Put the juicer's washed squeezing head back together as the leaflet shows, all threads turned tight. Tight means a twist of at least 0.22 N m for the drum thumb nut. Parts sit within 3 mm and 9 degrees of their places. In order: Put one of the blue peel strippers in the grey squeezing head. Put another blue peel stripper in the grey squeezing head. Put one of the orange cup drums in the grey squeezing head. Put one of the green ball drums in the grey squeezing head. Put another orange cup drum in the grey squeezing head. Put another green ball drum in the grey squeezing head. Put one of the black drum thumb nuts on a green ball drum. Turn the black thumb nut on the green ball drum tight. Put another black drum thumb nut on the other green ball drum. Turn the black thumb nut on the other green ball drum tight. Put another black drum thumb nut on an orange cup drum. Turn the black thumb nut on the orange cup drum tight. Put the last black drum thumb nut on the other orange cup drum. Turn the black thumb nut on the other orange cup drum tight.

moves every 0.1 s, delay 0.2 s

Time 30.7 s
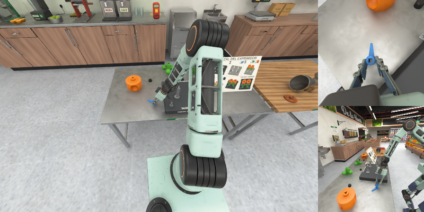C553 R495671392460589520545500589030e537533335

hold
R500485500500503499500
R502470499499507499500
R509463496496516497500
R515464493495525496500
R519468492495529496500
R522474491496530496500
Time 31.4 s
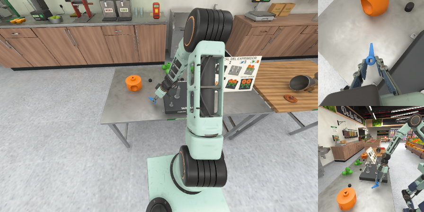C553 R498659391466591524560501580030e527521323

R523479491498531496500
R523481490499531497500
R525482490501531498500
R527483490502531498500
R528485488503531498500
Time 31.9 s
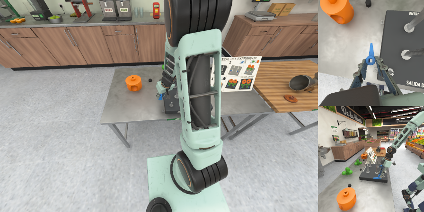C553 R510646386488593533594500535030e515511306

R529487488505530499500
R530494488506527500500
R528502489505523500500
R518513493503516500500
R507519497502508500500
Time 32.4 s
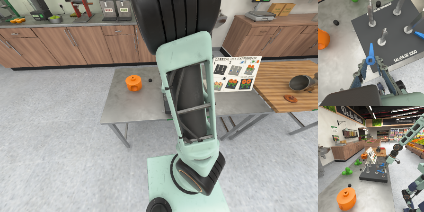C553 R525639379508590542598499482030e506509295

R502515499501504499500
R500505499500501500500
hold
hold
hold
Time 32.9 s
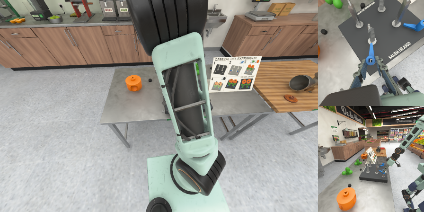C553 R528645378514589543595500470030e506510300

hold
hold
R500505500
R500509500
R500510501500499500500
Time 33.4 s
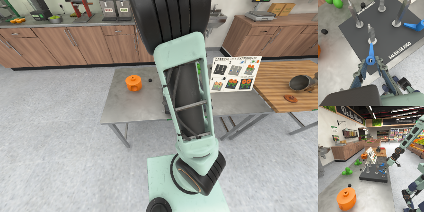C553 R528646378513589543595500470030e507510301

R500510500
R500510500
R500510500
R500513500
R500516500
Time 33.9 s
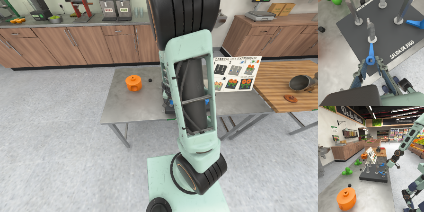C553 R528652378513589543596500471030e512512307

R500515500
R500511500
R500506500
hold
hold
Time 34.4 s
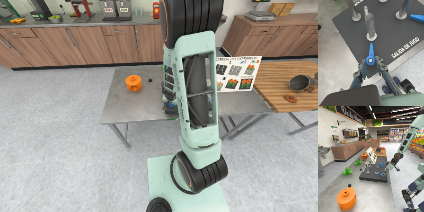C553 R528658378513589544596500471030e517515313

R500502500500500500524
hold
hold
hold
hold
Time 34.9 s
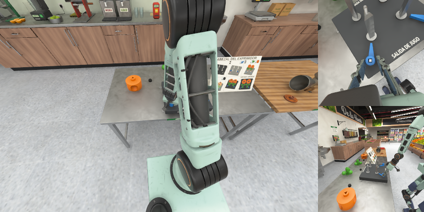C553 R528658378513589544596500471052e517515314

hold
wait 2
R500487501500500500512
R499475503499499500500
R492472513499495500500
R485475527499491500500
